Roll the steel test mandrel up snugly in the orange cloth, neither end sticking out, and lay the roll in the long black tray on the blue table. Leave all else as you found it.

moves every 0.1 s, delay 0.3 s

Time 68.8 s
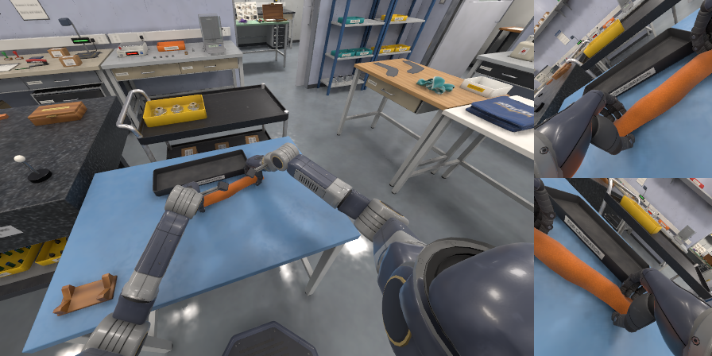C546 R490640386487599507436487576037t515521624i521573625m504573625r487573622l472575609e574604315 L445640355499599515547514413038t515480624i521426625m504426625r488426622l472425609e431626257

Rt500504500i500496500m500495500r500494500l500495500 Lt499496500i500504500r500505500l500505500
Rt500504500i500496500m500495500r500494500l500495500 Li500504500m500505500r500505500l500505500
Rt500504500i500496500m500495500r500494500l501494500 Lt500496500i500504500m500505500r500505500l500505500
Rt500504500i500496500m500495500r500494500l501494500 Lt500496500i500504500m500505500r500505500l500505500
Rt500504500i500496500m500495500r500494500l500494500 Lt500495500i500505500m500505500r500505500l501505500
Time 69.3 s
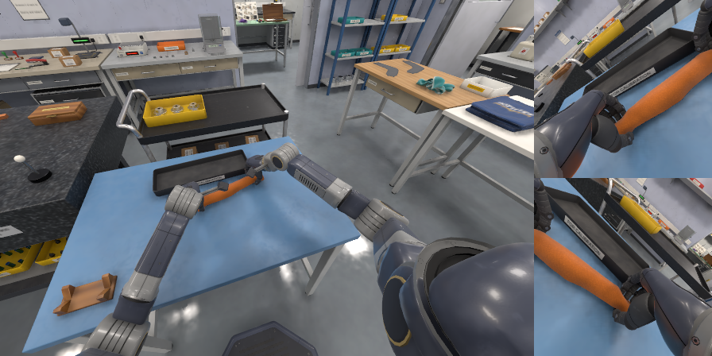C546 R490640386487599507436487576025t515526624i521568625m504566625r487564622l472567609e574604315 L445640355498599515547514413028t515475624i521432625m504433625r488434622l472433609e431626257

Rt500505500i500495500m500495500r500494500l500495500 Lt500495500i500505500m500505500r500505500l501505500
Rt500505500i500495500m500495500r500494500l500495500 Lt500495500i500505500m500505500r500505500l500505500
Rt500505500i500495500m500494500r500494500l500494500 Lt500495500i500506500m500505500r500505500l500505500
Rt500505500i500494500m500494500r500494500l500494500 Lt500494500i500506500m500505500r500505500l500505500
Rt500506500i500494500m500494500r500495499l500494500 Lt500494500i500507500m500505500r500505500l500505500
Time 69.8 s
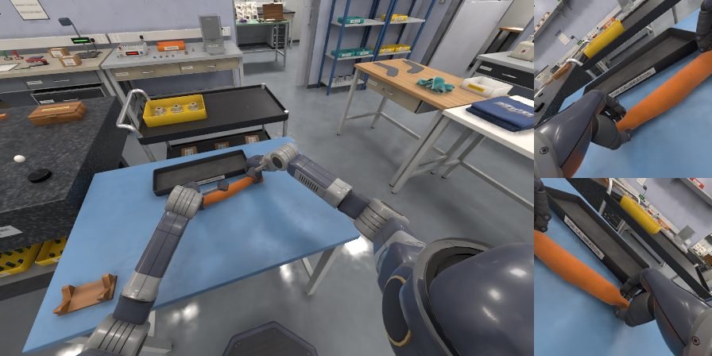C546 R490640386487599507436487576013t515532625i521562626m504558626r487555622l472558609e575604315 L445640355498599515547514413016t515470625i521437626m504440625r488442622l473441609e431626257

Rt500506499i500493499m500494499 Lt500493499i500508499m500506499r500505500l500505500
Rt500507499i500492499m500494499 Lt499492499i500509499m500507499r500505500l500505500
Ri500492499 Lt499496499i500510498m500507499r500504500
R500501499t501514496i500492497m501495498 Li500504498m500507499
R500501499500501500500t503533486i498482492m501490494 Lt500483495i499511496m501505497
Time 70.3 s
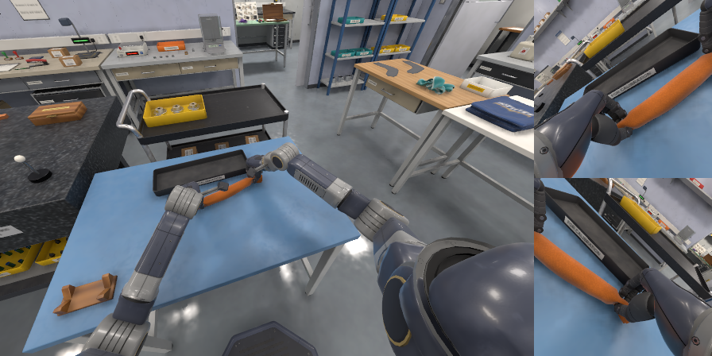C546 R490640386487599507436486576003t515536625i521556626m504551626r487547621l472550610e574604315 L445639355498599515547514413006t516466625i521443627m504446626r488450622l472449609e431626257

Rt506547473i497474487m502485491 Lt503465485i498519492m501508495
Rt507549470i499472486m502483491 Lt506452473i497526487m502512493
Rt507548470m503484491 Lt507450470i497527486m501512493
R500498500 L499498499
R500492499 L499492499i497528485m503511493
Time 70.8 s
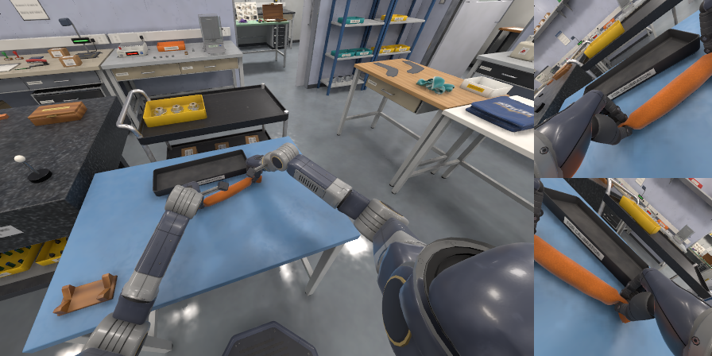C546 R490639386487599507437486576000t516539625i520555627m502550626r487547621l472549609e574604315 L445639355498599515547514413000t515465625i520449626m503451625r488453622l472452609e431626258

R499485499i497469484 L499485500t506451470m500513493
R499478499 L499478500
R498473501i497468484m502486492 L499474501i496530484
R497471503e498483512 L498472503e492487517
R496472505 L496473505m501514492
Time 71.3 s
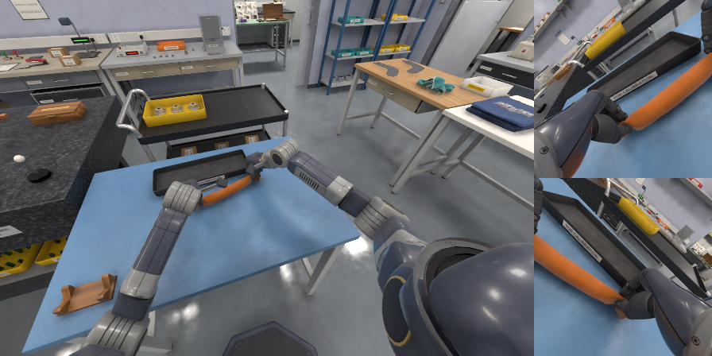C546 R490635385488599507437487576000t519543624i522557627m503547625r487547621l472549609e575603315 L445635355498599515547514413000t517462625i521447626m504451625r488453622l472452609e430625259

R496477505 L495478505
R497486503 L497485504
R499493501
hold
hold
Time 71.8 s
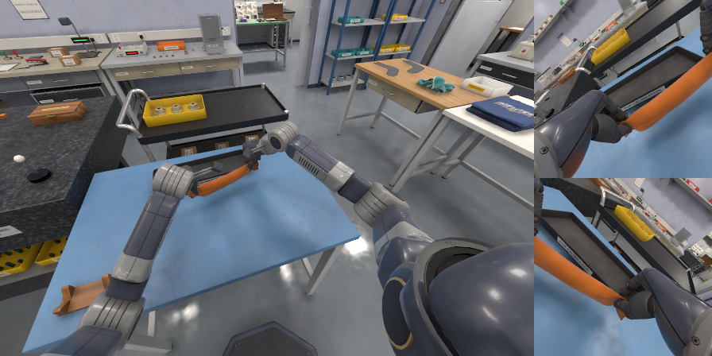C546 R489623388488599507437487576000t520543624i522557627m504547626r487547621l472549609e574596320 L443623357498599515547514413000t517462625i522447626m504451625r488453622l472452609e427619266

hold
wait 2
R494496503500501501500 L491496506500501500500
R486494507500503501500 L482494514500503500500
R479492512500505500500 L474492520500505499500
R475492514500506500500 L469492524501506499500
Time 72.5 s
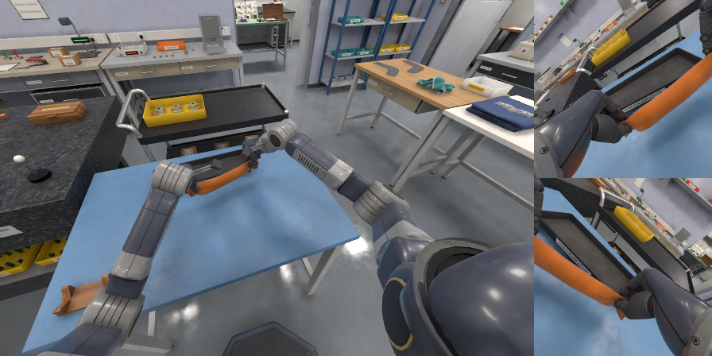C546 R488622389488599507437487577000t520543624i522557627m504547626r487547621l472549609e573595321 L443622358498599515546514412000t517462625i522447626m504451625r488453622l472452609e427618267

R472494515501507500500 L466494527501507500500
R473498515501507500500 L467497527501507500500
R473501515500507500500 L468501527501507500500
R474504514500506500500 L469505525501506500500
R478505511501505500500 L474505521501505500500
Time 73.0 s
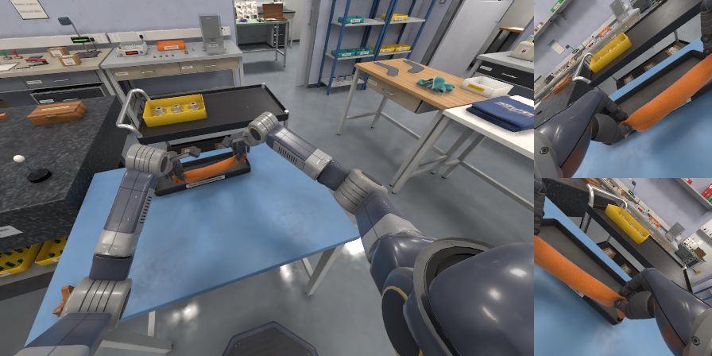C546 R476620396488599508445487583000t520543624i522557627m504547626r487547621l472549609e561590326 L427620371500599514537513408000t517462625i522447626m504451625r488453622l472452609e422612272

R484504508501505501500 L480503516501504500500
R492501504 L490501508
hold
L502497499501500500500
hold
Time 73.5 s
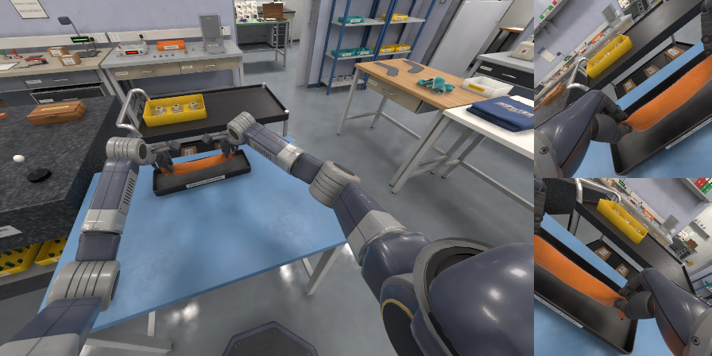C546 R464623403489599509454487588000t520543624i522557627m504547626r487547621l472549609e545585328 L413623383501599514528513405000t517462625i522447626m504451625r488453622l472452609e418604277

hold
hold
L501499498
hold
hold
hold
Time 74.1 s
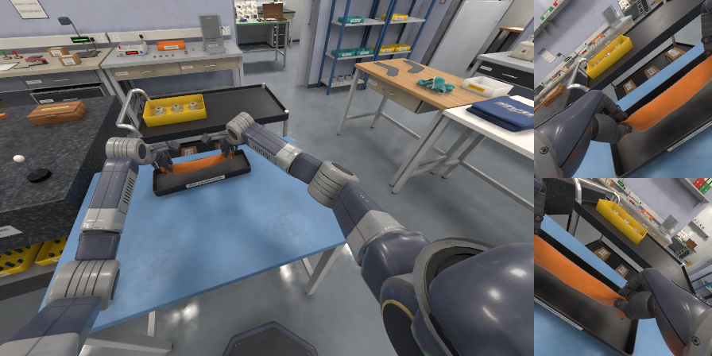C546 R464623404489599510454486588000t520543624i522557627m504547626r487547621l472549609e544585328 L413623384501599515528514405000t517462625i522447626m504451625r488453622l472452609e418604277

R501506499 L501506499e498499500
R502514499e498503499 L501514499
R501520498e498505498 L501520498
R501521499 L501520498
R501519498 L501518499
R501514498 L501514499
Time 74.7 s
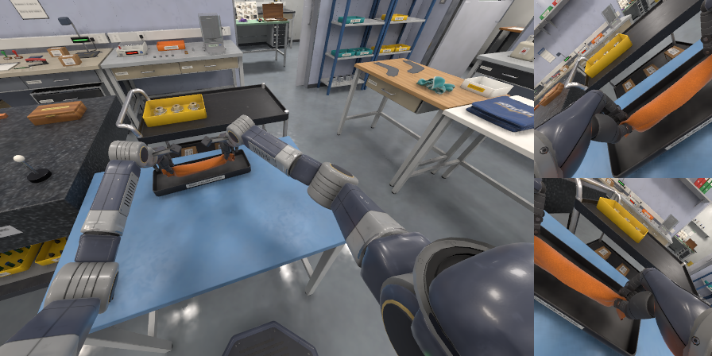C546 R464626404489599510454487588000t520543624i522557627m504547626r487547621l472549609e544586327 L413627384501599515528514405000t517462625i522447626m504451625r488453622l472452609e418605276

R501511498 L501511498
R501508498 L501510498
R501506499 L501507499
hold
hold
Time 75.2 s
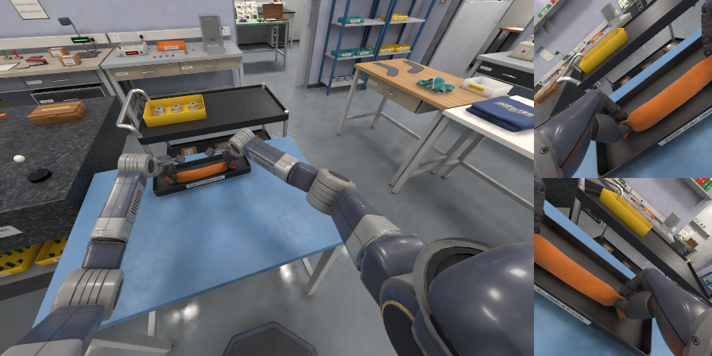C546 R464636404489599510454486588000t520543624i522557627m504547626r487547621l472549609e543590326 L413636384501599515528514405000t517462625i522447626m504451625r488453622l472452609e419608274

hold
hold
R500502499t502540475i497471486m501489493r500502501l500501500 L501503499t505456474i496527487m501511494r500498500l500498500
R500502499500500499500t498518490i499489495m500504498r499510502l498509501 Lt501478489i498509495m500497498r499488501l498489502
Rt496486500i499512499m500521500r499521502l498521501 Lt498509499i499486500m500481500r499477502l498477501
Rt495472501i499519498m500524501r500529501l500523500 Lt498523500i499478500m500473501r499475501l500476500
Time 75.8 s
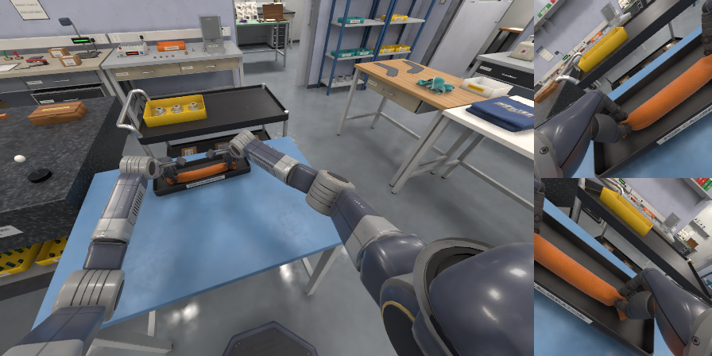C546 R464637404488599510454486588000t520543624i522557627m504547626r487547621l472549609e543590326 L413637384502599515528514405000t517462625i522447626m504451625r488453622l472452609e419608275

R501500498t496468502i499520498m501520500r501520499l503516499 L501500499t499528501i500478499m502481500r501486499
Rt498482500i500511499m500513499r501509498l502511499 Lt500518500i500485498m501488500r501491498l501491499
Rt500495500i500503500r501502498l501507499 Lt500505500i500495499r501495499l501494499
Ri500499500m500503500 Li500499500l501496499
Rt500501500r500501500 Li500501500
